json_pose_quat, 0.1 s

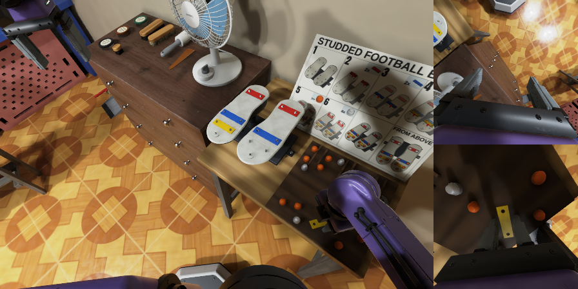R 254 -469 20, 0 0 -100, -99 -12 0, 33. L 588 100 417, 0 0 -100, 0 100 0, 94. Base. Camera 111 -238 681, 56 5 -83, -10 -99 -13
{"right": {"position": [0.254, -0.469, 0.020], "rotation": [0.000, -0.749, 0.662, -0.001], "gripper": 0.033}, "left": {"position": [0.588, 0.100, 0.417], "rotation": [0.000, 0.000, 1.000, 0.000], "gripper": 0.094}, "base": [0.000, 0.000, 0.000]}

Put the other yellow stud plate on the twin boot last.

{"right": {"position": [0.254, -0.469, 0.019], "gripper": 0.000}}
